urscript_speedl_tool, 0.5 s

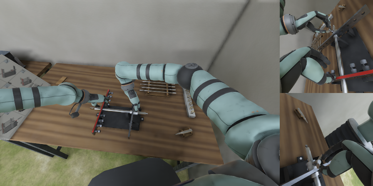R -19 515 338, -1 100 1, 44 2 -90, 14, tips 10 26 103, 17 51 105, 3 54 105. L -198 512 345, -5 98 21, -92 4 -39, 26, tips 12 -20 104, 18 -59 105, 3 -59 105. Base. Camera 648, 1 76 65, 100 -2 0

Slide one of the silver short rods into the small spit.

speedl(in_tool([-0.003, 0.007, 0.001, 0.01, 0.00, 2.23]), a=5) # right
rq_move(207) # right
set_thumb([0.003, -0.001, 0.000]) # right
set_index([0.000, 0.003, 0.001]) # right
set_middle([0.000, 0.002, 0.001]) # right
speedl(in_tool([0.000, -0.002, 0.000, 0.00, 0.00, 0.00]), a=5) # left
rq_move(173) # left
set_thumb([0.000, 0.000, 0.000]) # left
set_index([0.000, 0.000, 0.000]) # left
set_middle([0.000, 0.000, 0.000]) # left
set_base([0.000, 0.000, 0.000])
